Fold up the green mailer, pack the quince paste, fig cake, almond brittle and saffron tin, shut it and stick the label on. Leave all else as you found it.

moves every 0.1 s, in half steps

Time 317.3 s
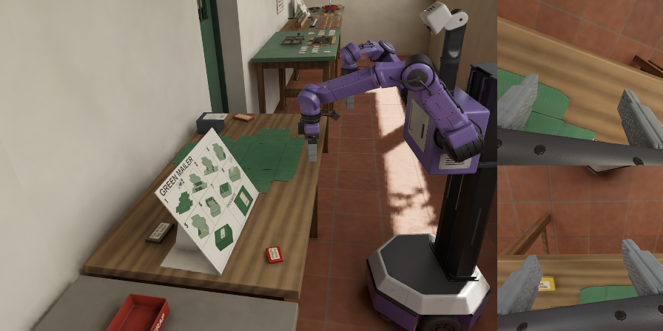C529 R599656653500600500495500400094e652617716 L548669566500600500495500400094e624591540

hold
R500496500 L500498500
R500490500e500490500 L500490500e500490500
R500480500e500480500 L500478500e500480500
R500468500e500466500 L500466500e500466500
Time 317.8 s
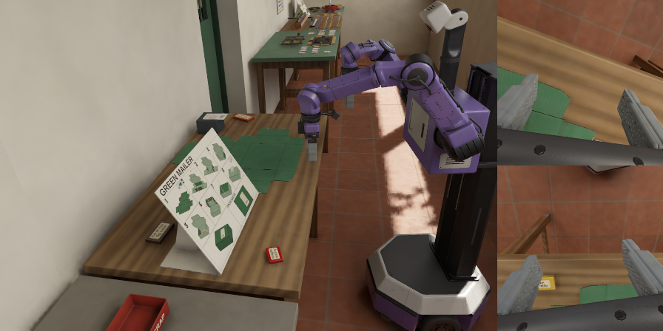C529 R599654653500600500495500400094e652616716 L547667566500600500495500400094e624590540

R502456500e500456500 L502456500e500456500
R500444500e500446498 L500444500e502448500
R500432500e502440498 L500434500e502444500
R500434500e500440498 L500436500e502444500
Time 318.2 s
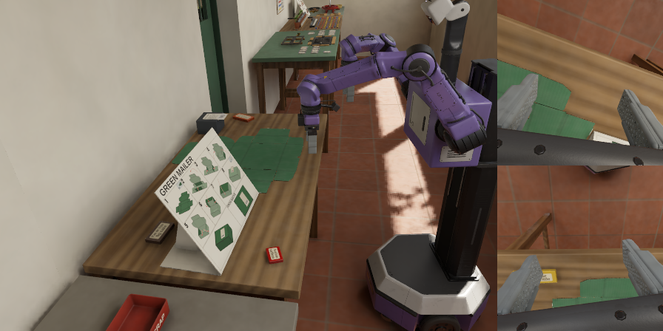C529 R599646653500600500495500400094e652608716 L547659566500600500495500400094e624582540

R502440500e500442498 L500440500e502444500
R500446500e500444500 L500444500e500444500
R500446500e500444500 L500444500e500444500
R500444500e500444500 L500444500e500444500
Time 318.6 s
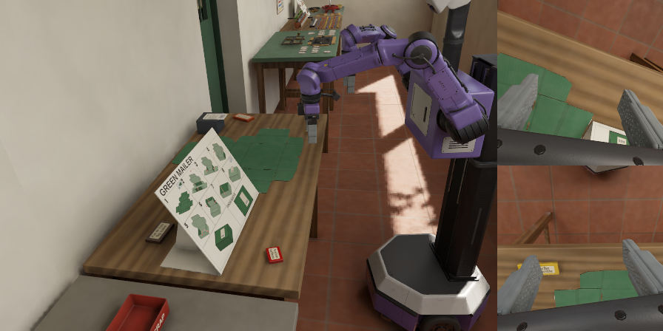C529 R599637653500600500495500400094e652599716 L547649566500600500495500400094e624573540

R500442500e500444500 L500442500e500444500
R500444498e500444500 L500444500e500444500
R500442498e500444500 L500442500e500444500
R500444500e500444500 L500446500e500444500
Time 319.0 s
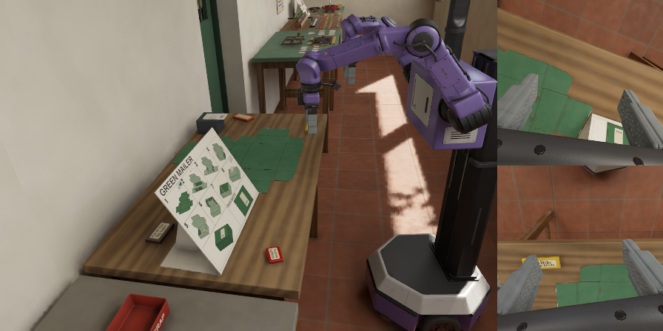C529 R599627653500600500495500400094e652590716 L547640566500600500495500400094e624564540

R500442500e500444500 L500444498e500444500
R500446500e500446500 L502446498e500444500
R500444500e500446500 L502444500e500444500
R500448500e500446500 L500446500e500444500
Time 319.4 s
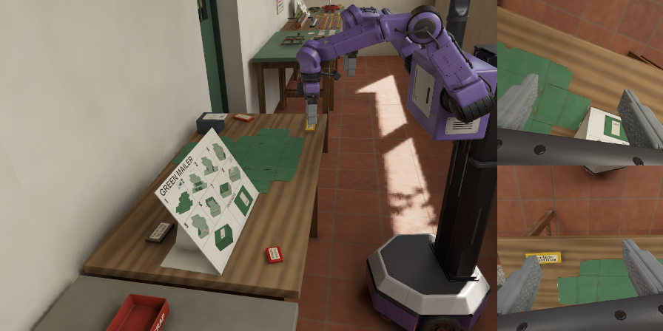C529 R599618653500600500495500400094e652581716 L548631566500600500495500400094e625555540

R500444500e500444500 L500444500e500444500
R502444500e500444500 L500444500e500444500
R502446500e500444500 L500446500e500444500
R502444500e500444500 L500444500e500444500
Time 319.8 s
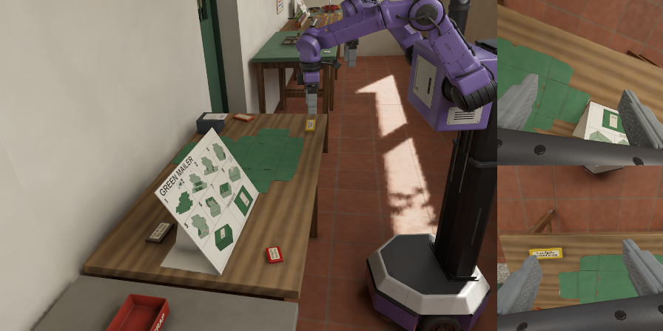C529 R599610653500600500495500400094e652572716 L547622566500600500495500400094e625546540

R500446500e500444500 L500446500e500444500
R500444500e500444500 L500444500e500444500
R500444500e500444500 L500444500e500444500
R500448500e498446500 L500450500e500444500
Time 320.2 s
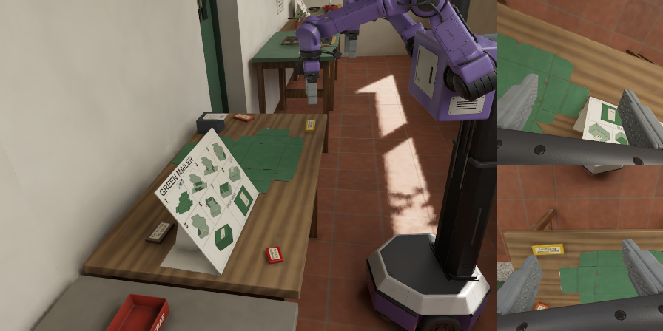C529 R599601653500600500495500400094e652563716 L547613566500600500495500400094e624537540

R500458500e498452502 L500458500e498448500
R500470500e498464502 L500470500e498460500
hold
hold
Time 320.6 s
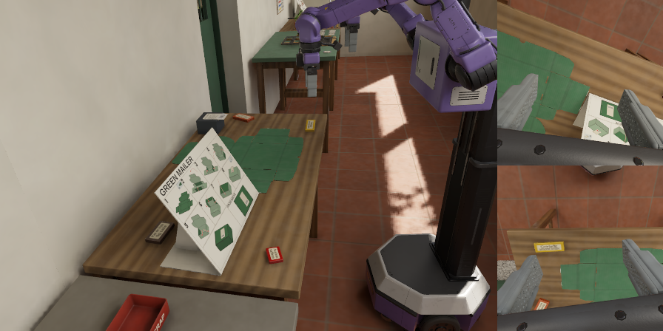C529 R599595653500600500495500400094e652556716 L547608566500600500495500400094e624530540

hold
hold
E501507
E505529
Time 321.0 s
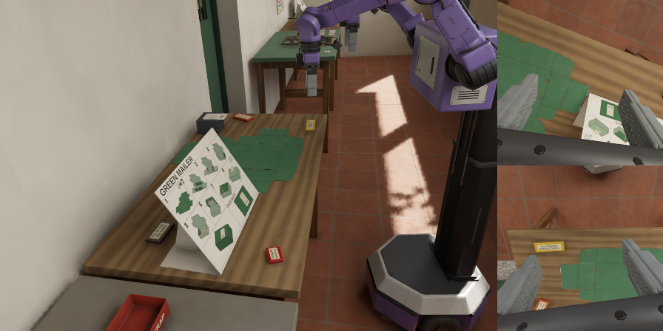C529 R599595653500600500495500400094e652556716 L547608566500600500495500400094e624530540

E509558
E513582
E513585
E511566
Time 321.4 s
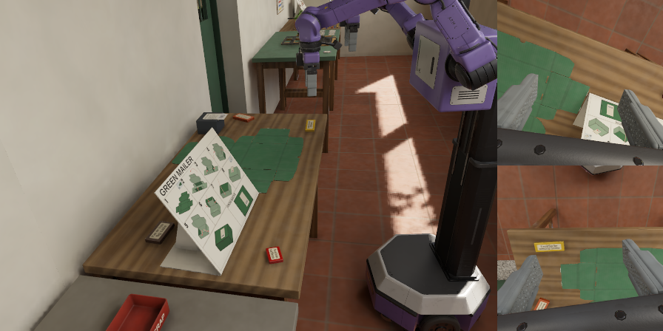C529 R599595653500600500495500400094e652556716 L547608566500600500495500400094e624530540

hold
hold
hold
hold
hold
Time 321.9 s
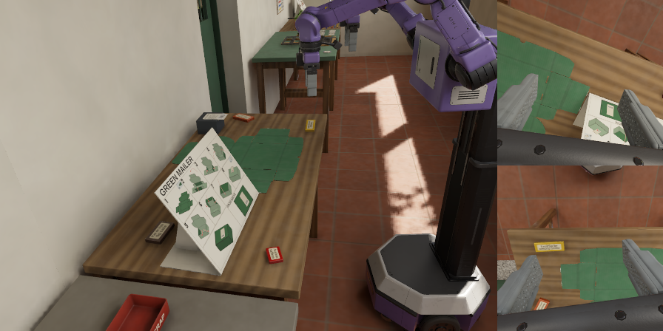C529 R599595653500600500495500400094e652556716 L547607566500600500495500400094e624530540

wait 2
B500500496
B500500486
B500500472
B500500458
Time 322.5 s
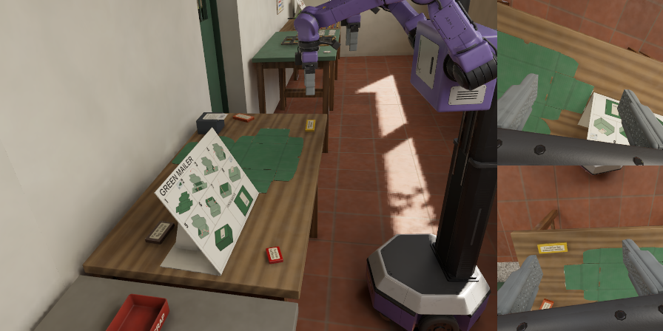C529 R601595656500600500491500400094e657556718 L546608571500600500491500400094e622530542

R502500504 L503498506 B500500447
B500500437
B500500430
R502500501 L500500502 B500500425
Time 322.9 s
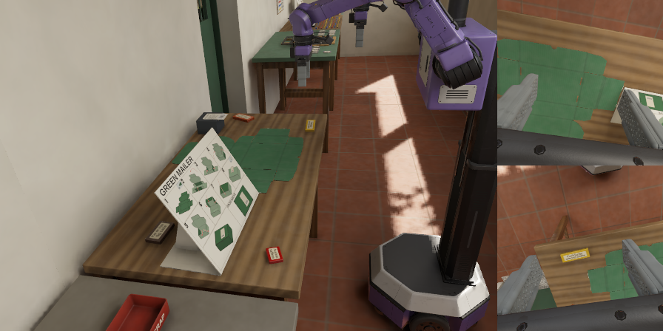C529 R614595670500600500474500404094e679556721 L545607596500600500474500404094e614530554

B500500423
B500500424
B500500427
B500500434
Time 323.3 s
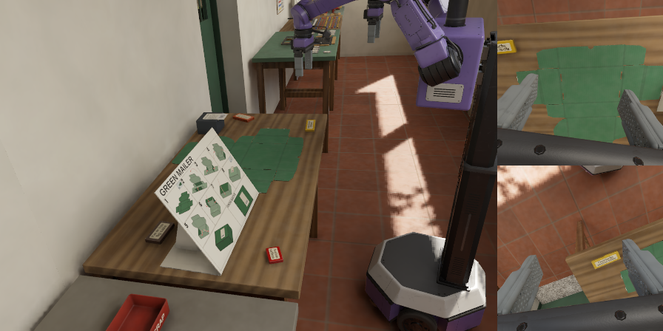C529 R633595685500600500453500412094e708556719 L549608628500600500453500412094e608530571

R501498497 B500500442
B500500453
R498498497 L499500496 B500500465
B500500479
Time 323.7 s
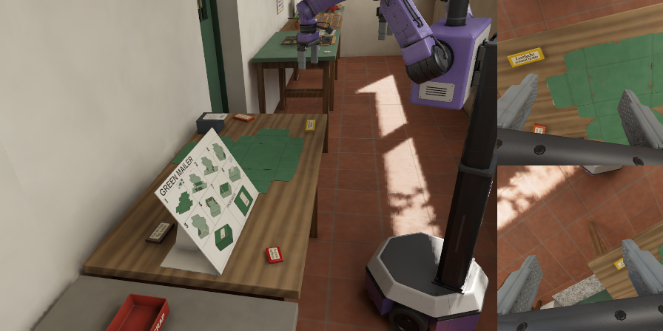C529 R647595691500600500441500419094e726556715 L556607647500600500441500419094e605530583

L496500495 B501500492
R496500498 B508500500
B520500501
B532500500
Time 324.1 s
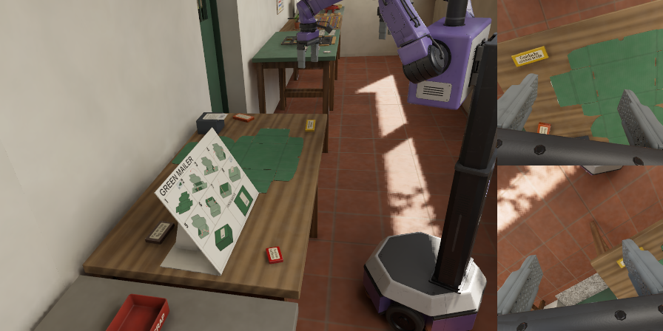C529 R647594693499600500440500420094e725556716 L555607649499600500440500420094e602530586

B543500500
B552500500
L495502504 B560500500
R497500500 B565500500
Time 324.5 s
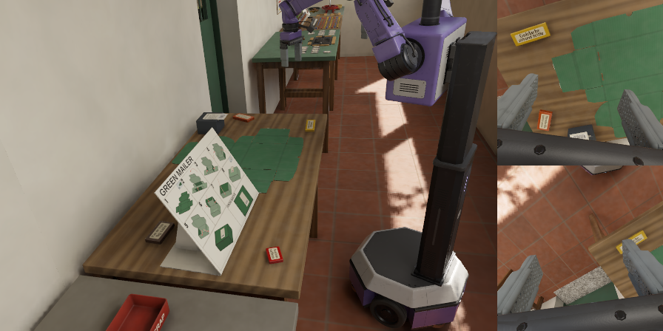C529 R629595707500600500440500420094e708556729 L537607663500600500439500420094e586530599

B567500500
B566500499
B563500499
B558500499
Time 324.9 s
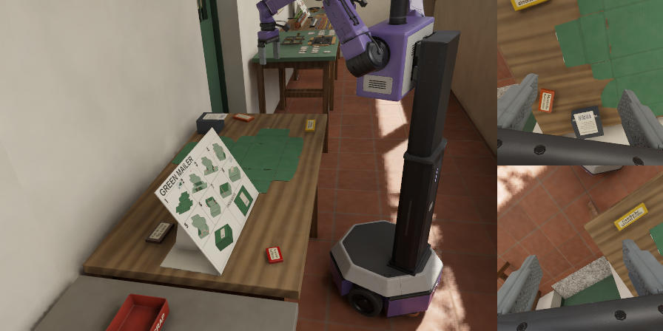C529 R606595723500600500439500420094e686556746 L514608680500600500439500420094e564530615

B551500499
B542500500
B530500500
B517500500
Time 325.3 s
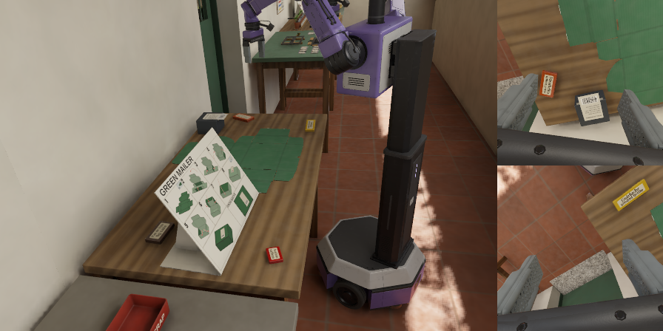C529 R591595735500600500439500420094e672556757 L500608692500600500439500421094e549530626

B506500502
B501500509
L506496495 B499500522
B499500535
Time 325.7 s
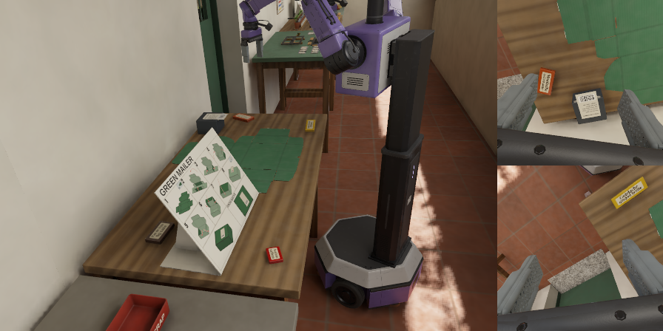C529 R589595734500600500442500419094e667556759 L499607689500600500441500419094e548530625

L493504498 B500500547
R492500499 B500500557
B500500566
L501498495 B500500573
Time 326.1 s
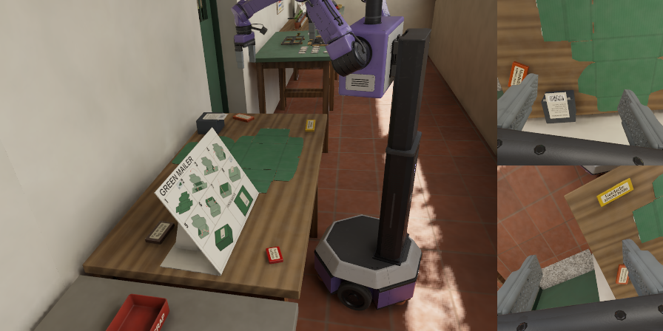C529 R573595727500600500455500411094e647556763 L491608667500600500455500411094e551530612

B500500577
B500500578
B500500578
B500500576
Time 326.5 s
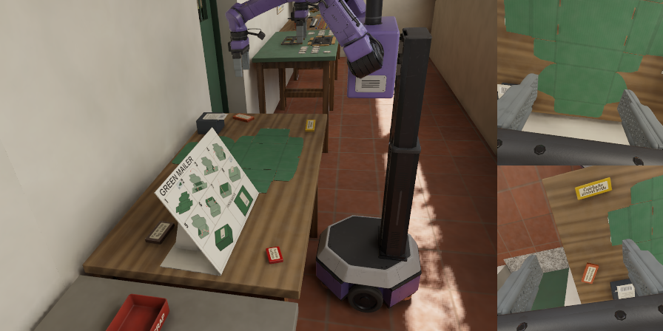C529 R554595711500600500477500403094e618556764 L488607635500600500476500403094e558530595

R500500500 B500500571
B500500563
B500500554
R502500502 B500500544
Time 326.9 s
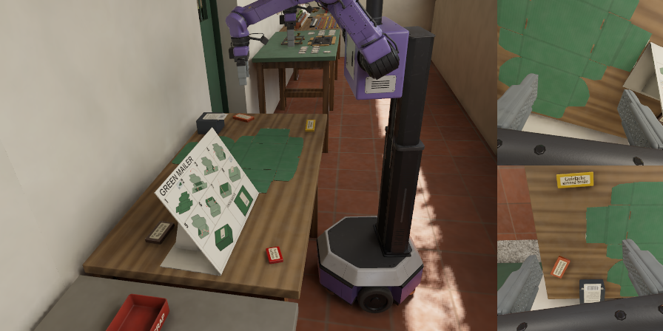C529 R541595696500600500495500400094e594556759 L491607608500600500495500400094e567530583

L500500504 B500500533
B500500520
L500500504
R502500504 L500498504
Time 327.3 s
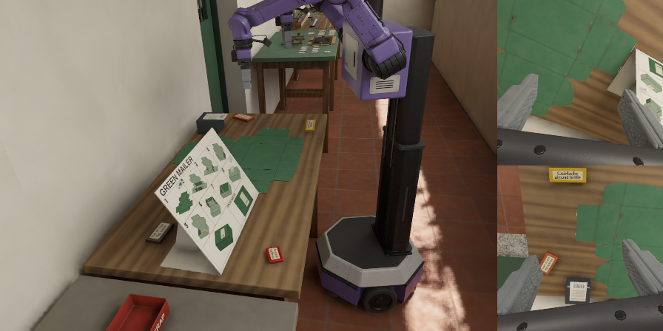C529 R537595690500600500502500400094e585556757 L493608599500600500502500400094e571530579

L500498504
hold
hold
hold
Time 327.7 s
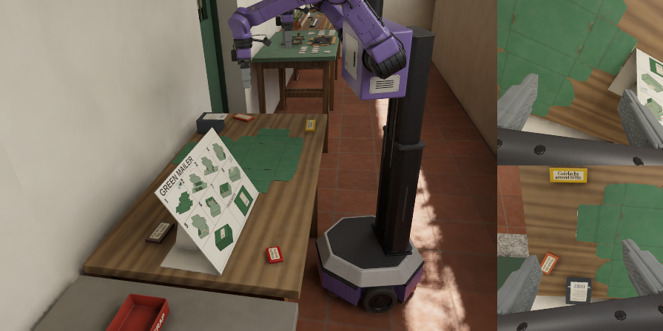C529 R538595691500600500502500400094e586556757 L492607600500600500502500400094e571530579

hold
L502504500
L506518498500502496500e490506490
L516544496498506488500e476516476
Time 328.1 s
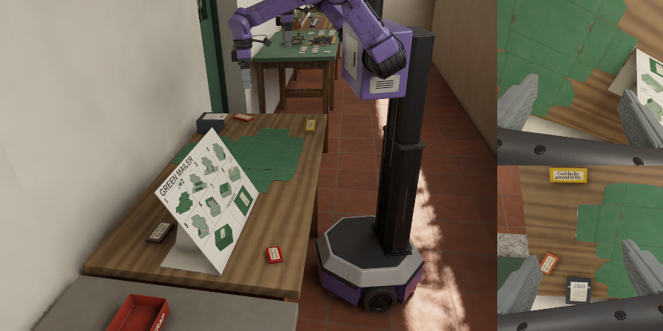C529 R538595691500600500502500400094e586556757 L493608600500600500502500400094e571530579

L526576492498512480500e460528460
L538608488498518474500e446544442
L548630488500522472500e436560426
L560646488502526470500e430580410
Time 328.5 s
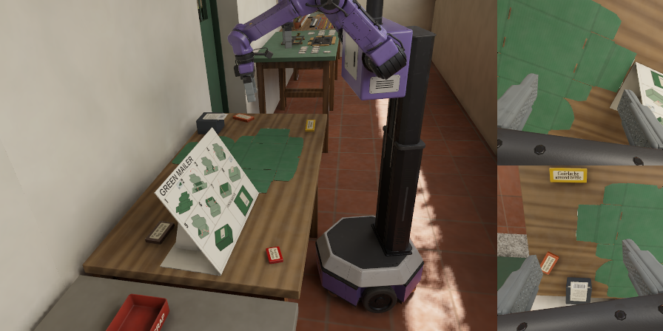C529 R538595690500600500502500400094e586556757 L498623598513599498493499400094e563536571

L568654488504530472500e430600396
L572654486508530476500e436618386
L568650484512530484500e450634378
L560642480514526492500e468646376
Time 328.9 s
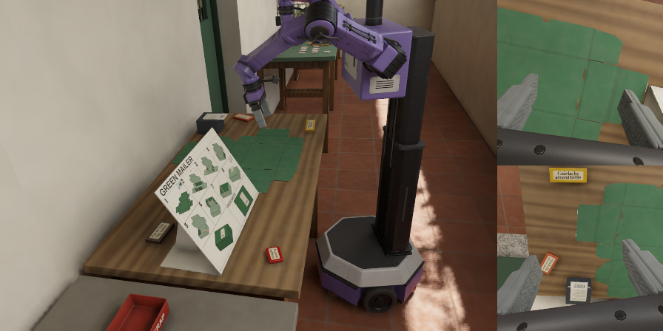C529 R538595691500600500502500400094e586556757 L509648596527596498477505403094e553553553

L548632472516520502500e492652372
L534618462514512510500e516652374
L520604448512504518500e536642384
L510590434508496524500e556626392
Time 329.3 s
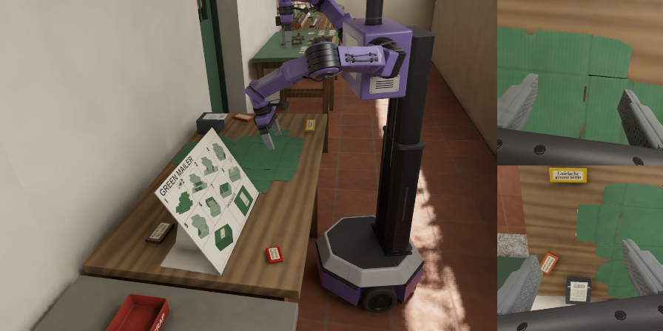C529 R538595690500600500502500400094e586556757 L516668591525597504468512406094e553578534

Re500502500 L502578420502490528500e570610402
L496564412498488528500e576592416
L494550410494486528500e576572430
L492538414490488524500e568548444
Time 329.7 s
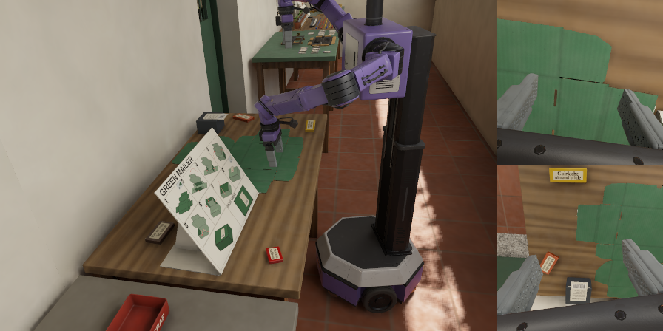C529 R538595690500600500502500400094e586556757 L516679578510599505472508404094e565594519

L494526426490488520500e552534462
L496516446492492514500e538522474
L498508468
hold
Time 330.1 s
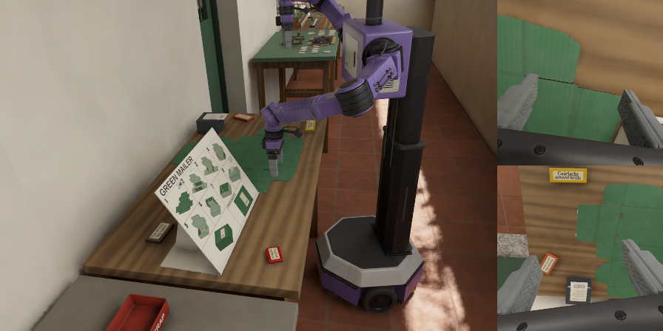C529 R538595690500600500502500400094e586556757 L515683568501600501476501403094e572598514

hold
hold
R496506500 L500500500500500500460
R480538498500504500500 L500500500500500500460
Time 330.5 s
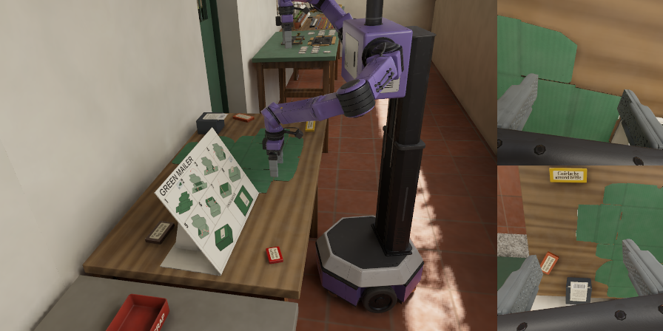C529 R537595690500600500502500400094e586556757 L515683568500600500477500403089e573598514

R460574494500506500500 L500500500500500500460
R444604492500508500500 L500500500500500500460
R436618492500510500460 L500500500500500500460
R434622492500510500460e446534490 L500500500500500500478
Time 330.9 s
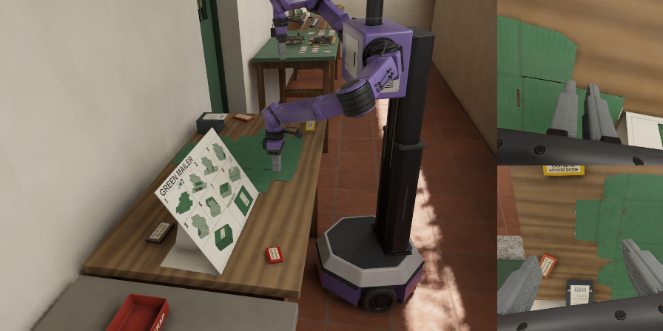C529 R530608689500600500498500400092e580559756 L515683568500600500477500403012e573598514

R436622490500510502460e444536488 L500500500
R436622490500510502460e442538484
R434622490498510502460
R434624492498510502477
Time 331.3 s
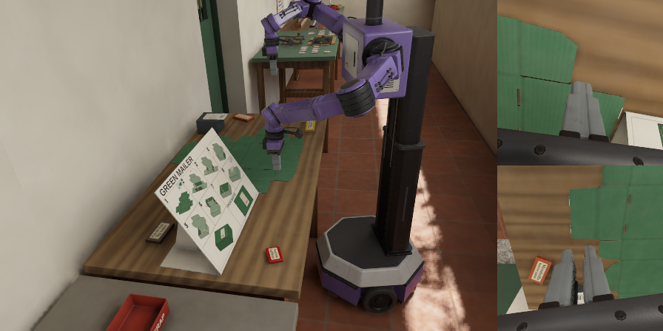C529 R520628687501600501492501400012e571564753 L515683568500600500477500403000e573598514

R434624492498510502500
R434624492500510502500e442544470
R434622492500510502500
R434622490500510502500
